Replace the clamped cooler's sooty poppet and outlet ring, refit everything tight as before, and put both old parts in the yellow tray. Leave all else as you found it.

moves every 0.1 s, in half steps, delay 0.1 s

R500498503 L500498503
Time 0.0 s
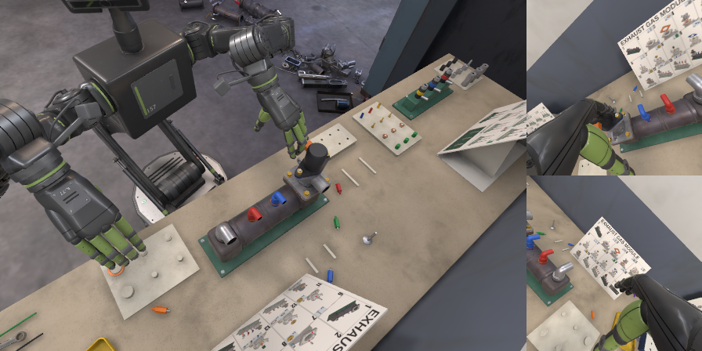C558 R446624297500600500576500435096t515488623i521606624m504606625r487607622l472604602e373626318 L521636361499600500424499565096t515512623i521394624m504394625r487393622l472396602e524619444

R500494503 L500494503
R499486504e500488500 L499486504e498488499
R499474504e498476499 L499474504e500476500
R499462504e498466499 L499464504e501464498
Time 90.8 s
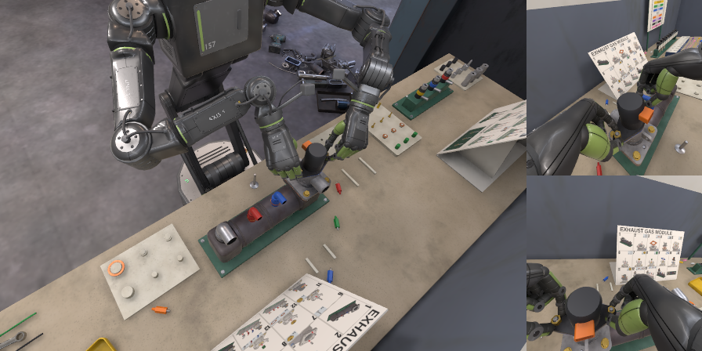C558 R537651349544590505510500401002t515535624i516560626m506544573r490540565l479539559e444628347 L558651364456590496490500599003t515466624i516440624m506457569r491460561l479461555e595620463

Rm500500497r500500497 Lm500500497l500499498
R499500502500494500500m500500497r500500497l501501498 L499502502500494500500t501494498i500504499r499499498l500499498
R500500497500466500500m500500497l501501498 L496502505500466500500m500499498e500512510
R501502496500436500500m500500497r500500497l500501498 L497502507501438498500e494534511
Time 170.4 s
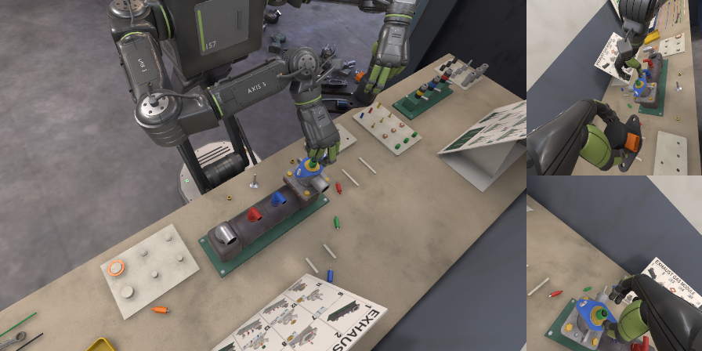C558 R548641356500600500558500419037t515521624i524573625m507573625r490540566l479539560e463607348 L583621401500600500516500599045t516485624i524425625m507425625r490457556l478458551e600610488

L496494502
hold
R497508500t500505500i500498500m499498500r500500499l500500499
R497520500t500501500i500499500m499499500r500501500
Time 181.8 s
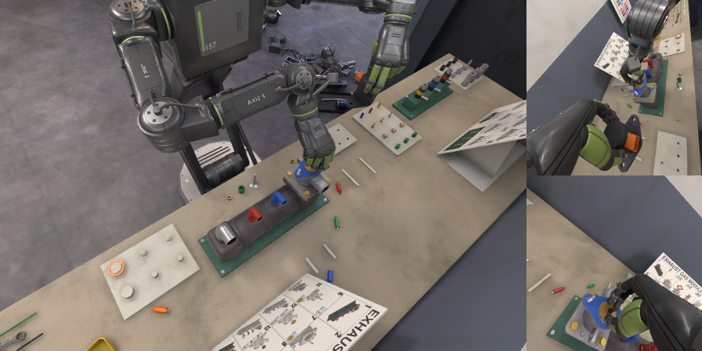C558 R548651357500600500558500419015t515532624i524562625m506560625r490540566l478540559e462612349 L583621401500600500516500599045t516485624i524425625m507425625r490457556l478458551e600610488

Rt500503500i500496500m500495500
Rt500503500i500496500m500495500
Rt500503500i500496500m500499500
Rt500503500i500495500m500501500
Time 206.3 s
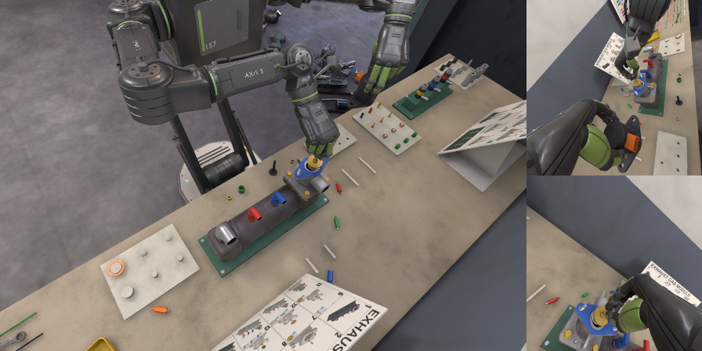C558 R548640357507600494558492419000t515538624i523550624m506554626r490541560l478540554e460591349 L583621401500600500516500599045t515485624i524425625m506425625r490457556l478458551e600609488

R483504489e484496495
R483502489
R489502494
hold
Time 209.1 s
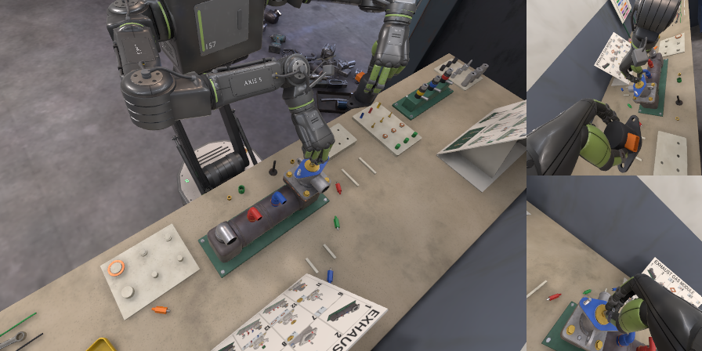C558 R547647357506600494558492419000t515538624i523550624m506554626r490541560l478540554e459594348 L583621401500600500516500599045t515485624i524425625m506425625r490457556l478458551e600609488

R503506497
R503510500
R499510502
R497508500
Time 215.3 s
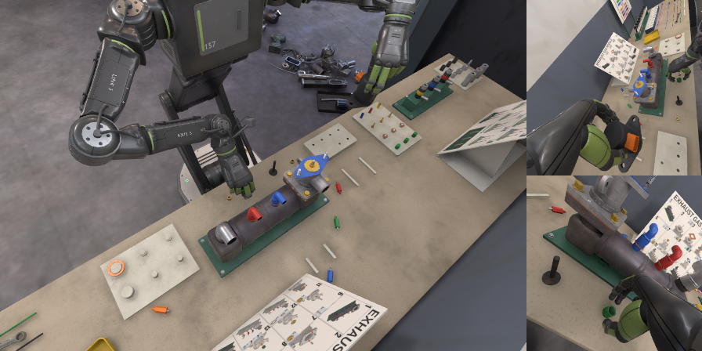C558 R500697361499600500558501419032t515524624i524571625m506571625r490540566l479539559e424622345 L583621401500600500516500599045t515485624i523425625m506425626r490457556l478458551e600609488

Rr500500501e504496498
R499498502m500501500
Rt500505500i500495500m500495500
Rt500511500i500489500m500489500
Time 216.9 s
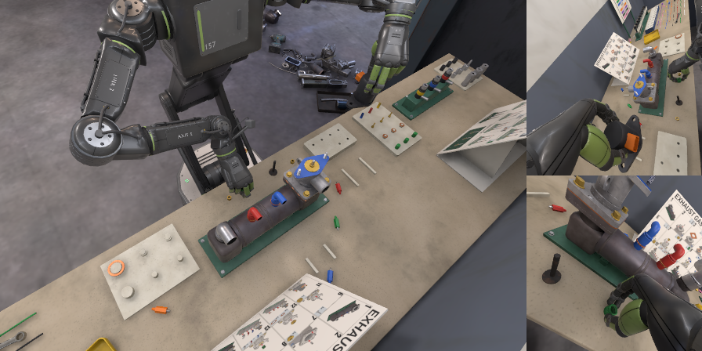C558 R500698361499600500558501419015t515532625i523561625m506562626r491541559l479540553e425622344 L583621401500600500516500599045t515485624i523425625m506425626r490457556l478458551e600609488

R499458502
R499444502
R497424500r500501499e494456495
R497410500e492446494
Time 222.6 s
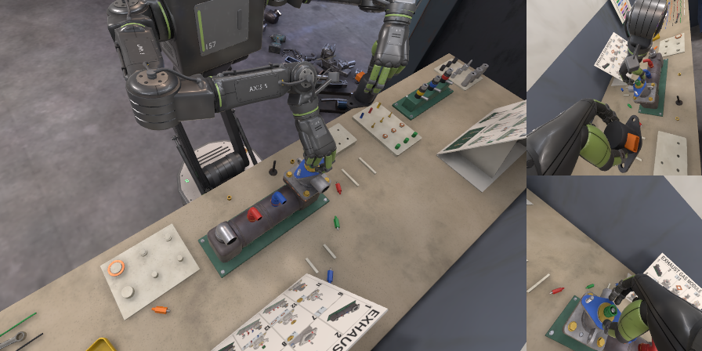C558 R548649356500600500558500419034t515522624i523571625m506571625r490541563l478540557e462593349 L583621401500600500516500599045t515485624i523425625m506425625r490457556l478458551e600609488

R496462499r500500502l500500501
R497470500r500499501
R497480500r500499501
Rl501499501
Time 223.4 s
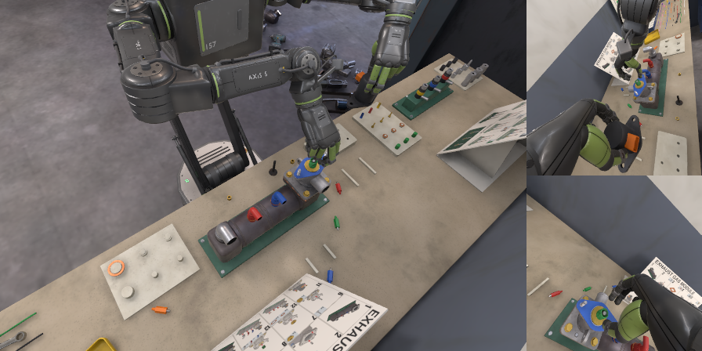C558 R548641356500600500558500419034t515522624i523571625m506571625r490540566l479539559e461590349 L583621401500600500516500599045t515485624i523425625m506425625r490457556l478458551e600609488

R477464500501500498500e480478496
R456468498503500497500
R429480492504500495500
R408492490505500494500 L494494498
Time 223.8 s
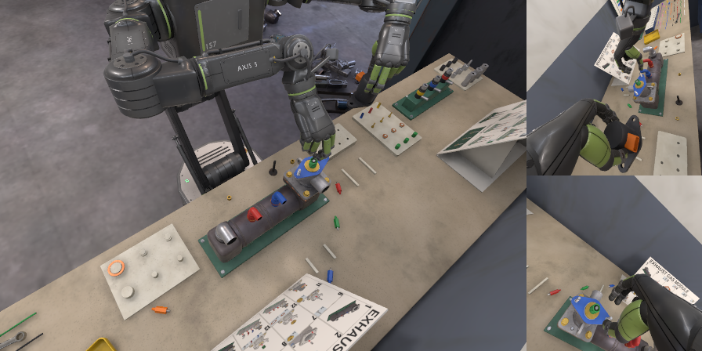C558 R539635356502600502558500419034t515522624i523571625m506571625r490540566l479539559e452587347 L583621401500600500516500599045t515485624i523425625m506425625r490457556l478458551e600609488

R399500491505500494500 L484494487
R401502492505500494500e393508486 L475494474
R402502490505500494500 L463496457
R401502492505500494500 L450496441
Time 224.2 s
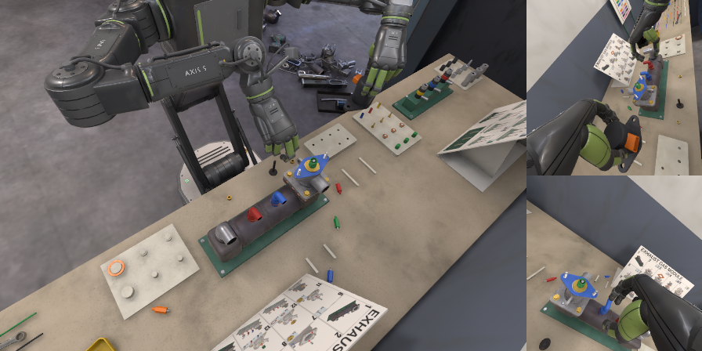C558 R518635354507600505558500418034t515522624i523571625m506571625r490540566l479539559e428589344 L578621395500600500516500599045t515485624i523425625m506425625r490457556l478458551e600609482

R401502492505500494500 L439496430
R402502490505500494500 L434494423
R408502493507498495500 L434494423
R420500494505500497500 L435494424
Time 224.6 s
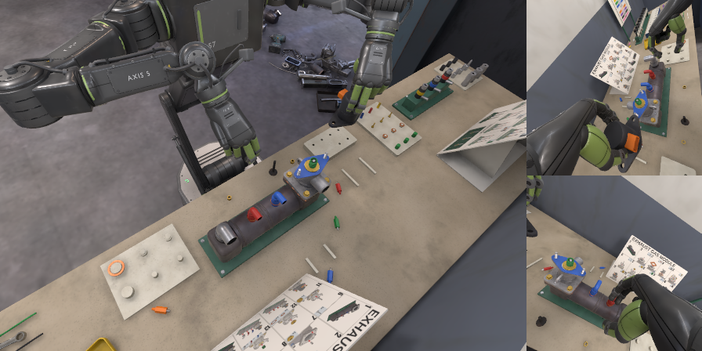C558 R497636352512599509558500419034t515522624i523571625m506571625r490540566l479539559e403594348 L565621379500600501516499599045t515485624i523425625m506425625r490457556l478458551e597608462

R441500496503500497500 L437496426
R464498499 L438498427
R484498500 L446508436e468492435
L458518448e472502452
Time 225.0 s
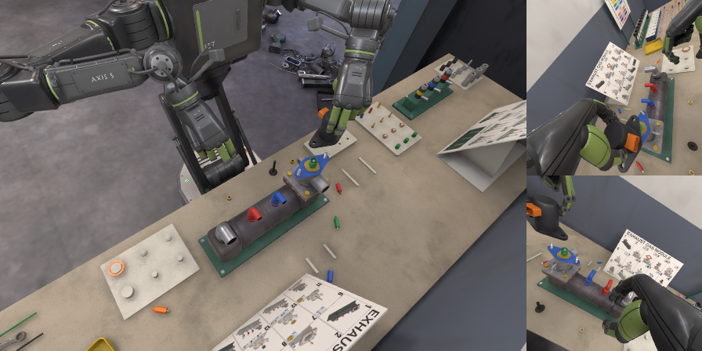C558 R488636351514599510558500419034t515522624i523571625m506571625r490540566l479539559e392597353 L551622362500600501516499599045t515485624i523425625m506425625r490457556l478458551e589607445

R502498504500500500500 L472528467e483512473
L484536485
L494534498
L497526503
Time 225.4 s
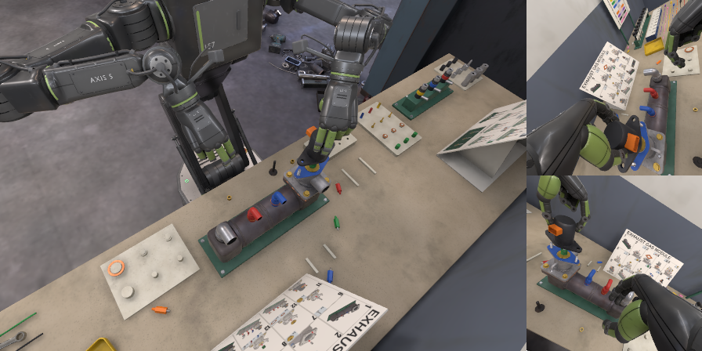C558 R488636351514599510558500419034t515522624i523571625m506571625r490540566l479539559e392597353 L547629357500600501516499599045t515485624i523425625m506425625r490457556l478458551e587609441

R500496503 L500512503
hold
hold
hold
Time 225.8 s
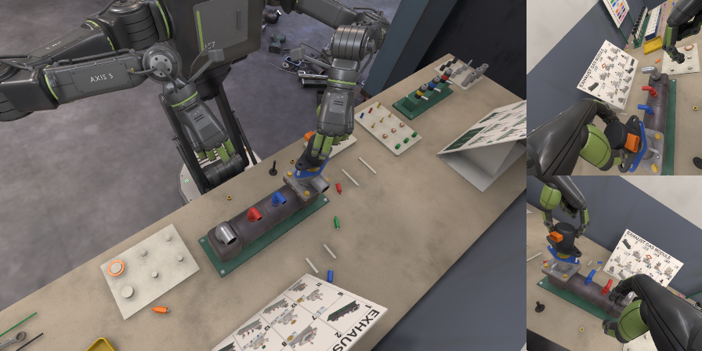C558 R488636351514599510558500419034t515522624i523571625m506571625r490540566l479539559e392597353 L547632357500600500516500599045t515485624i523425625m506425625r490457556l478458551e587611442

hold
hold
L502494504
R502498507 L505494507
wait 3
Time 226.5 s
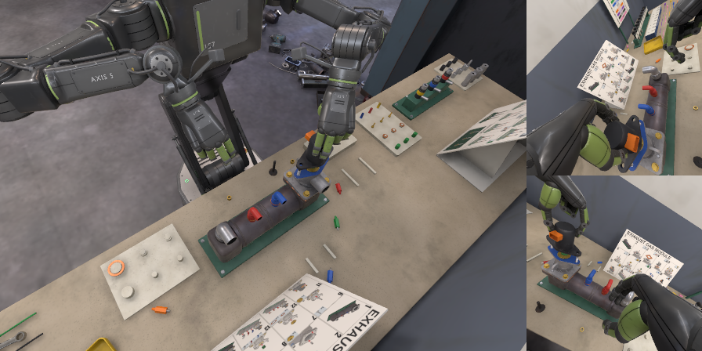C558 R488636352514599510558500419034t515522624i523571625m506571625r490540566l479539559e392597353 L547632357500600500516500599045t515485624i523425625m506425625r490457556l478458551e587611442

L500502503
R500496503 L499508502
L500510503
L499508504
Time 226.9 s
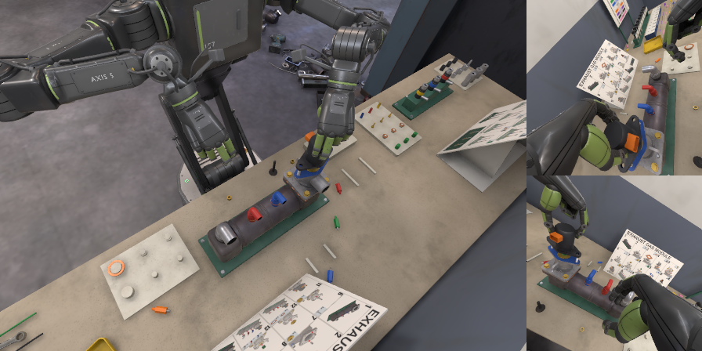C558 R488636352514599510558500419034t515522624i523571625m506571625r490540566l479539559e392597353 L547633357500600500516500599045t515485624i523425625m506425625r490457556l478458551e587612442

L499508504
L500508503
hold
Lt501474494i499513497
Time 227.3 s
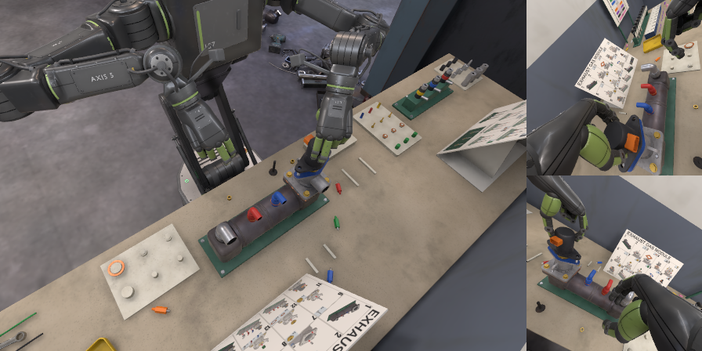C558 R488636352514599510558500419034t515522624i523571625m506571625r490540566l479539559e392597353 L547636357500600500516500599045t515485624i523426625m506425625r490457556l478458551e587614443

hold
hold
hold
L500496503500496500500
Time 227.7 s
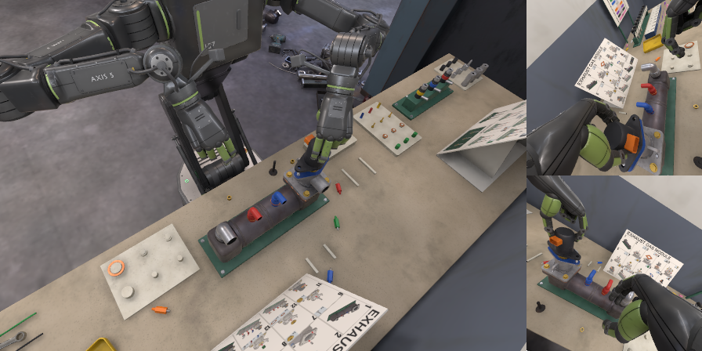C558 R489636352514599510558500419034t515522624i523571625m506571625r490540566l479539559e392597353 L547636357500600500516500599045t514486624i524426625m506426625r490457556l478458551e587614443

L502494504500492500500t502472495
L501494506500498500500
L498494506500504500500
L498496506500508500500
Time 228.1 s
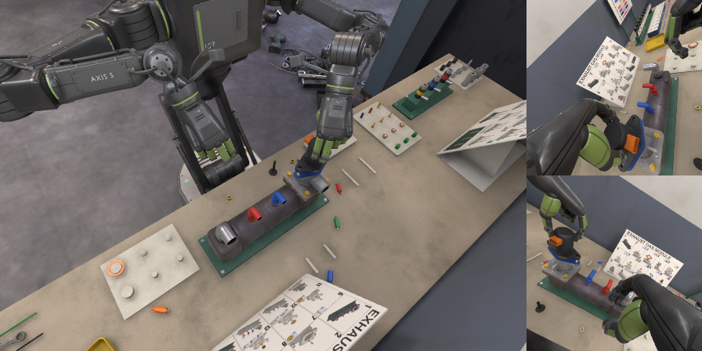C558 R488636352514599510558500419034t515522624i523571625m506571625r490540566l479539559e392597353 L547636357500600500514500599045t514486625i524426625m506426625r490457556l478458551e587614443

L497496503500510500500t504472494
L497496500
L497496497500500500500
R500498503 L500496497500492500500
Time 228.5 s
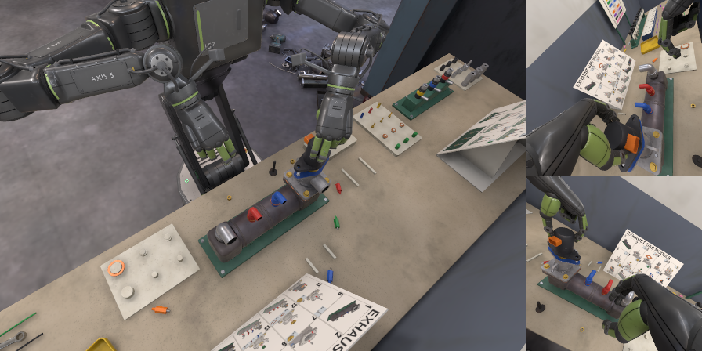C558 R489636352514599510558500419034t515522624i523571625m506571625r490540566l479539559e392597353 L547636357500600500519500598045t515486625i524426625m506426625r490457556l478458551e587614443

L503496500500488500500
L504498501
L505498504
L505496507498506499500
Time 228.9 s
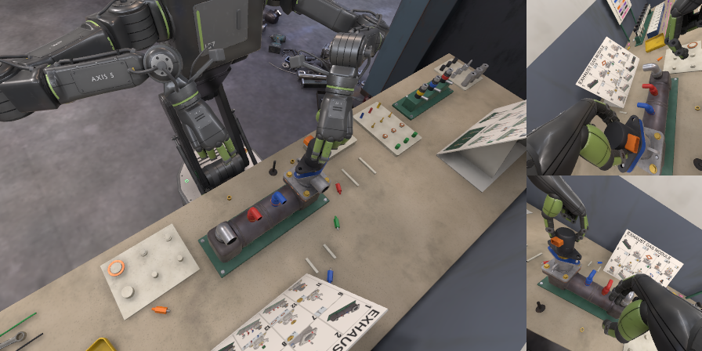C558 R489636352514599510558500419034t515522624i523571625m506571625r490540566l479539559e392597353 L547636356500600501514499599045t515486625i524426625m506426625r490457556l478458551e587614442

L502494510498510499500
L500494510500510500500
L497496507
L495496506500496500500
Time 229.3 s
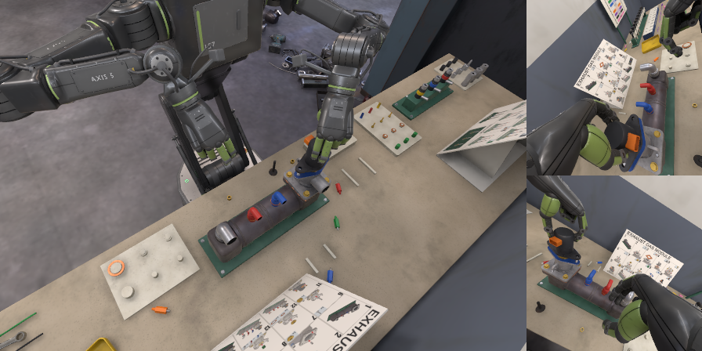C558 R489636352514599510558500419034t515522624i523571625m506571625r490540566l479539559e392597353 L548636357500600500519500598045t517485625i524426625m506426625r490457556l478458551e587614443

L493496505500490500500
L494494501500490500500
L497494497500494500500
L503496497500500500500
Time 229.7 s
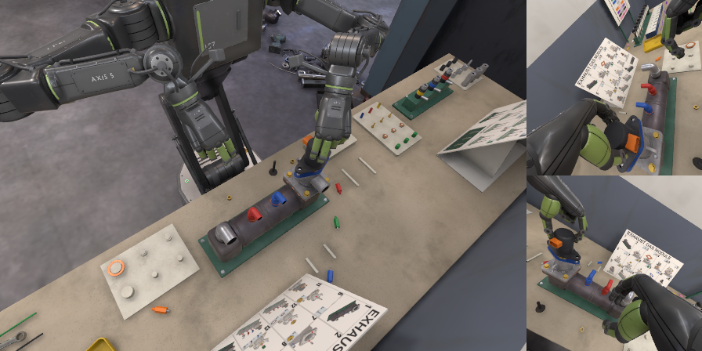C558 R489636352514599510558500419034t515522624i523571625m506571625r490540566l479539559e392597353 L546636357500600500514500599045t515485625i524426625m506426625r490457556l478458551e587614443

L506496499500506500500
L506496502500510500500
L505496504500510500500
L505496507500504500500
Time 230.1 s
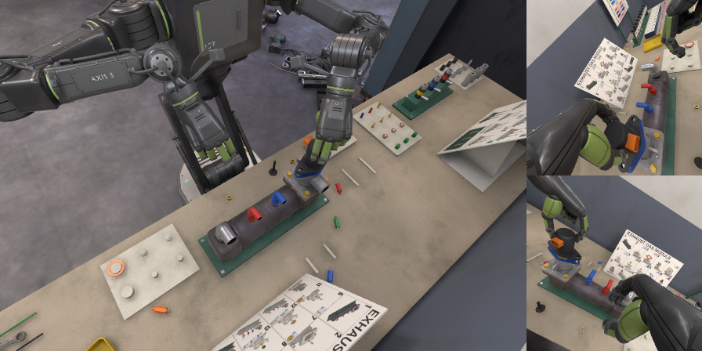C558 R489636352514599510558500419034t515522624i523571625m506571625r490540566l479539559e392597353 L547636356500600500518500598045t516485625i524426625m506426625r490457556l478458551e587614442

L504496508500496500500t500472494
L500496510499490502500
L495496509500488500500
L496496505500496500500
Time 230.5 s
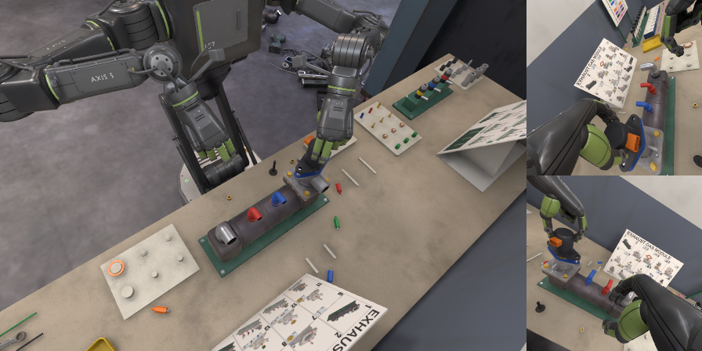C558 R488636352514599510558500419034t515522624i523571625m506571625r490540566l479539559e392597353 L548636357500600500516500599045t516485625i524426625m506426625r490457556l478458551e587615443

L498496499500506500500
hold
L500496503
hold
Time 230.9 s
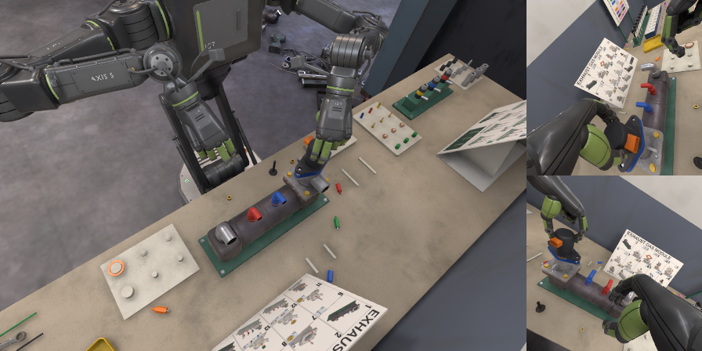C558 R489636352514599510558500419034t515522624i523571625m506571625r490540566l479539559e392597353 L547637357500600500516500599045t515485625i524426625m506425625r490457556l478458551e587615443

hold
L499504504
L499512504e502504504
L500514503e502504504
L500512503e498504499
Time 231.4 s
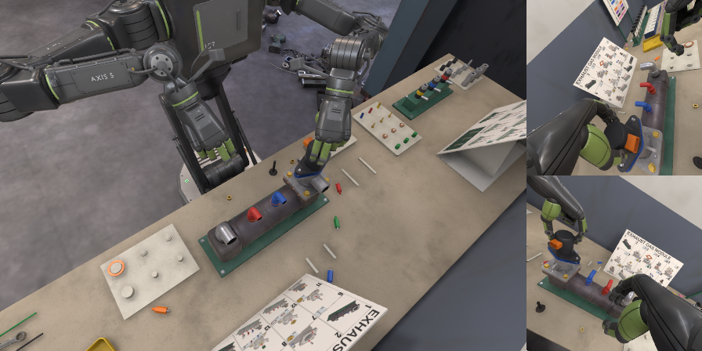C558 R489636352514599510558500419034t515522624i523571625m506571625r490540566l479539559e392597353 L547639357500600500516500599045t515485625i524426625m506425625r490457556l478458551e587615443

L500506503e498504499
Lt503472494
hold
hold
L500498503t501486498i499506499m500507498
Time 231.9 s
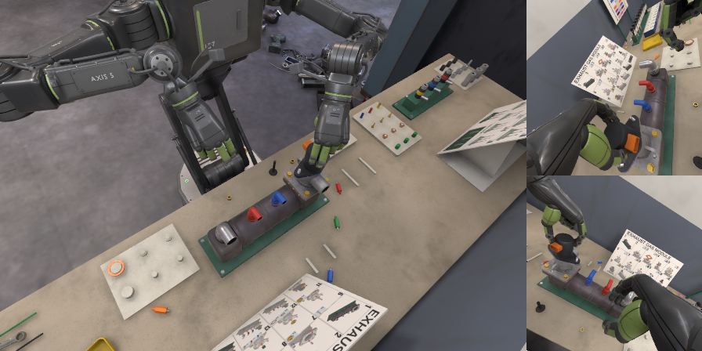C558 R489636352514599510558500419034t515522624i523571625m506571625r490540566l479539559e392597353 L547641357500600500516500599045t515485625i524426625m506425625r490457556l478458551e587616444

Lt499500500i500501500m500501500
Lt500502500i500498500m500498500
Lt500504500i500496500m500496500
Lt500508500i500489500m500490500r500501502l500501501
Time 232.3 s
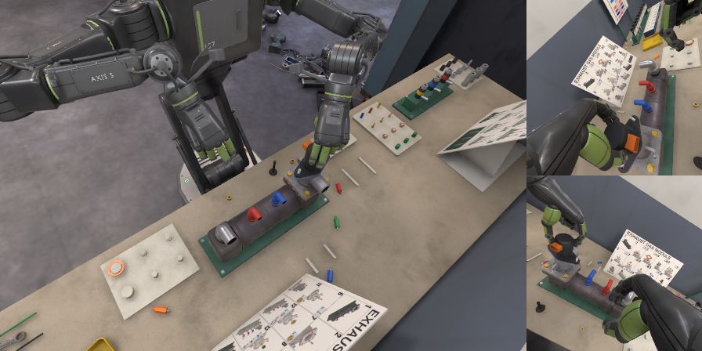C558 R488636352514599510558500419034t515522624i523571625m506571625r490540566l479539559e392597353 L547641357500600500516500599049t515488625i524424625m506424625r490457556l478458551e587616444

Lt500507499i500490500m500490500r500503503l500502505
Lt500504499m500493500r500501505l500501504
Lt500500499i500498500m500498500r500501503l501502504
L500490503t500499500r500499504l501501504
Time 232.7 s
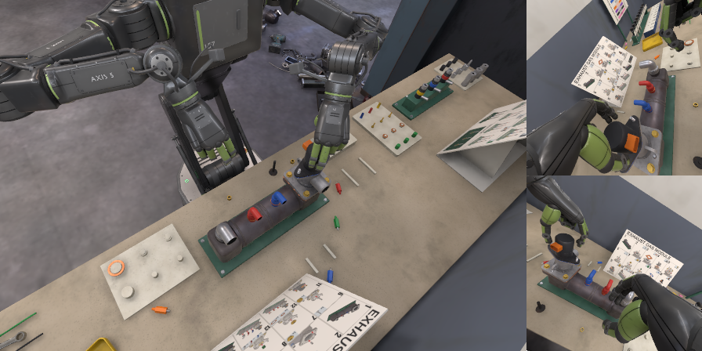C558 R489636352514599510558500419034t515522624i523571625m506571625r490540566l479539559e392597353 L547641357500600500516500599065t515494624i524414625m507414625r490459559l478460554e587616444

L500472503r500500504l501501504
L499454507
L500442513t500499500r500500502
L500448528499490502500
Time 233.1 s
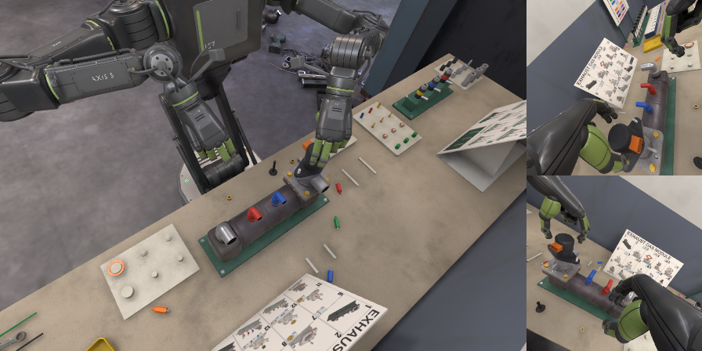C558 R489636352514599510558500419034t515522624i523571625m506571625r490540566l479539559e392597353 L547636357500600500516500599065t515493624i524414625m507414625r490459564l479461559e587614443

L501470550499476507500r500501501
L503490567500468510500r500501501
L504500575498466512500
L504502578497464510500r500500501
